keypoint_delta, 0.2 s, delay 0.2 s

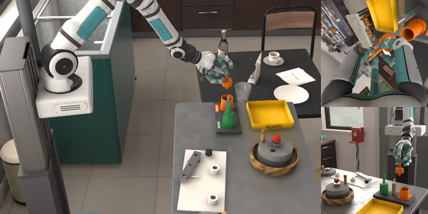R 241 1102 1848, 82 56 11, -25 18 95, 23, tips 0 -13 147, 32 -10 147, 20 27 147, -6 10 147, -32 -10 147. Base. Camera 1340, -2 57 82, 100 4 0

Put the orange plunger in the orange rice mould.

R508570534496503522501497493t500505498i500500500m500500500r502494497l500500500 B500500500
